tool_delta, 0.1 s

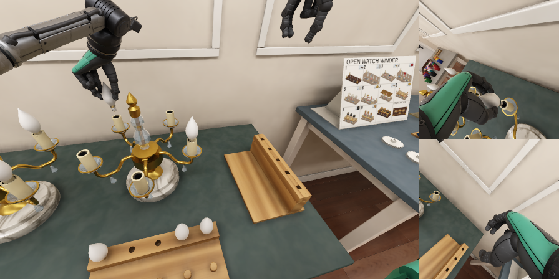R 204 55 446, -1 100 1, -44 -1 90, 44, tips 15 17 124, 24 76 125, 6 76 125, -10 40 66, -21 39 60. L -294 234 468, 3 100 -2, 96 -4 -28, 28, tips 15 -25 124, 23 -68 125, 6 -68 125, -10 -43 56, -22 -42 51. Base. Head -14 32. Camera 519, 2 65 76, 100 -4 0

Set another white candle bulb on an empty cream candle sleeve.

R500500500500500500501t500500500i500501500m500500500r500500500l500500500 L502500502501500498485t500490498i500505499m500504499r500500500l500500500 B500500500
